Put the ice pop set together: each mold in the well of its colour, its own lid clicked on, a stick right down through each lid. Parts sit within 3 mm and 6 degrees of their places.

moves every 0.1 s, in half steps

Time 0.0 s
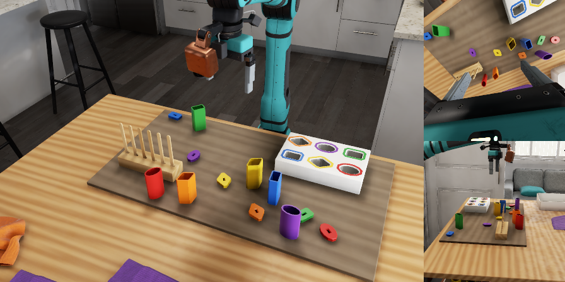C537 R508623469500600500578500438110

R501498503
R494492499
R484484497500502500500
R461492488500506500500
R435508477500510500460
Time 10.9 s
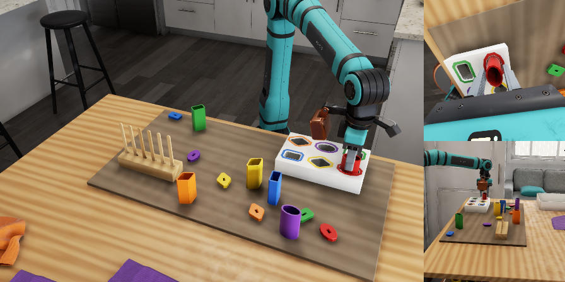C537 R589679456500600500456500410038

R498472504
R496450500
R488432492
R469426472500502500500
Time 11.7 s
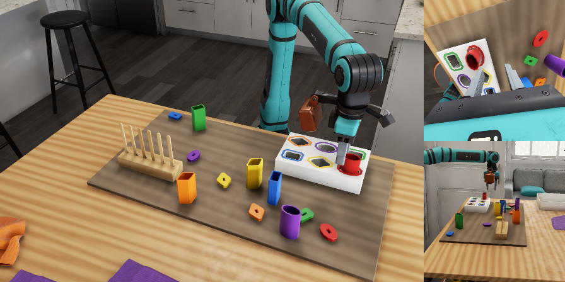C537 R577665445501600500454500411046

R393482401499506502500
R391492400499506502500
R391498400499506502500
R391508400499508502500
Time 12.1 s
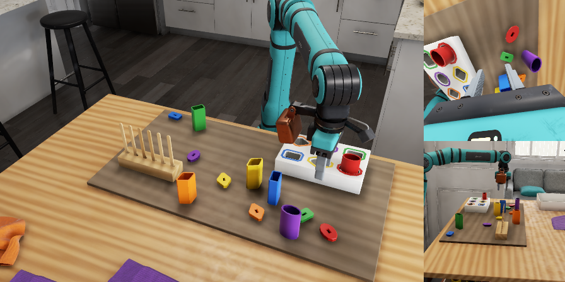C537 R561664429500600500452500412046

R393516401
R401526407499506502500
R413534419
R432538440498504499500
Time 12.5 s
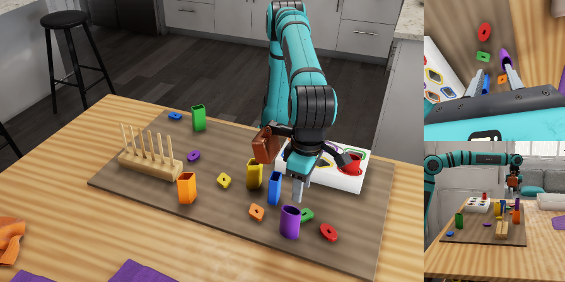C537 R546668415500600500449500414046

R455536460
R475530479
R488520492499502502500
R496512500
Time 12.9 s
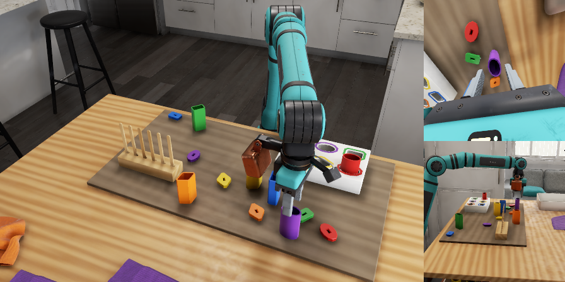C537 R541673411500600500448500415046

hold
hold
hold
hold
R502514501500504500500
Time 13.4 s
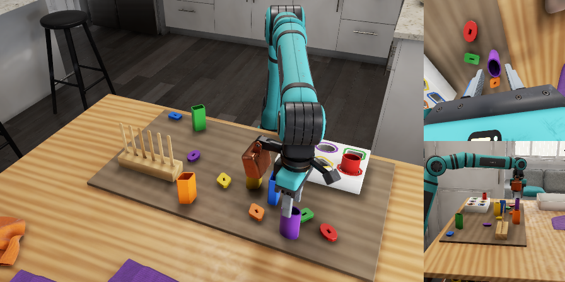C537 R541673411500600500448500415046

R502530501500506500500
R502540501
R502538501
R501528503
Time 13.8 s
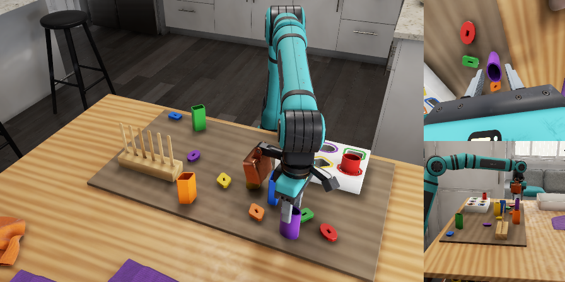C537 R542678411500600500446500416046

R501518503
hold
hold
hold
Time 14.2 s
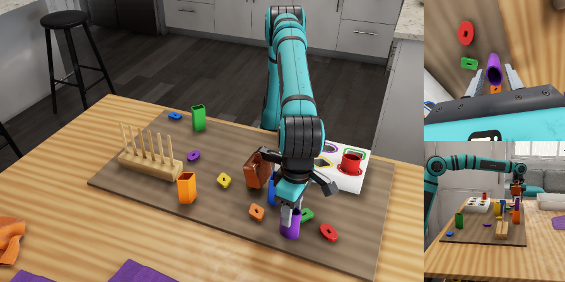C537 R542681411500600500446500416046

R499498502500500500460
R499498502500500500460
R499498502500500500460
hold
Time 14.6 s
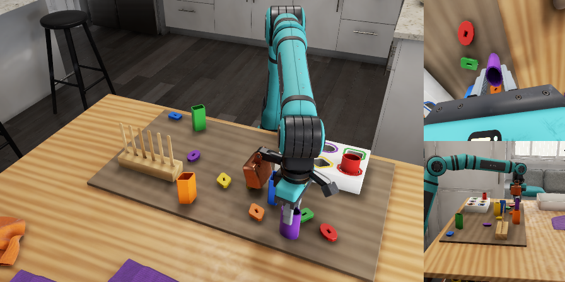C537 R542681411500600500446500416029

R502488505
R504470511
R513448529
R526428555498498499500
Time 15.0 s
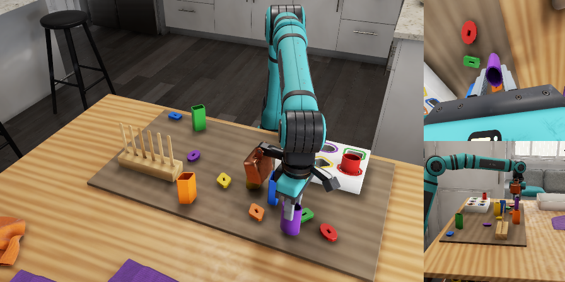C537 R543677413500600500446500416029

R542420583498496499500
R555422610
R564430625500494500500
R568442634500494500500
